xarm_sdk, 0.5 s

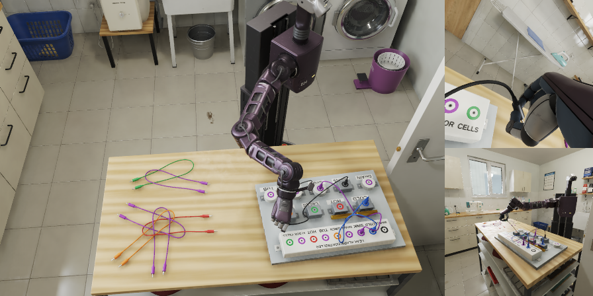R 503 -585 154, 1 -11 -99, 56 -82 10, 1, tips 17 29 90, 15 48 92, 5 38 53, -9 36 47, -18 35 43. Base. Camera 850 -1146 1427, -46 40 -79, 68 73 -3
arm.set_servo_cartesian([503.1, -585.3, 154.3, 174.5, 2.7, 34.1])
arm.set_gripper_position(10)
arm.move_thumb(16.5, 29.1, 90.0)
arm.move_index(15.4, 47.5, 91.6)
arm.move_middle(5.3, 37.6, 52.6)
arm.move_ring(-8.6, 36.1, 47.3)
arm.move_little(-18.2, 34.8, 42.6)
base.move(0.0, 0.0, 0.0)

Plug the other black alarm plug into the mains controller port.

arm.set_servo_cartesian([504.6, -559.5, 195.2, 178.0, -5.8, 17.1])
arm.set_gripper_position(0)
arm.move_thumb(17.2, 45.0, 81.6)
arm.move_index(18.9, 32.8, 81.1)
arm.move_middle(5.3, 37.7, 52.5)
arm.move_ring(-8.9, 35.4, 47.1)
arm.move_little(-17.7, 34.1, 43.3)
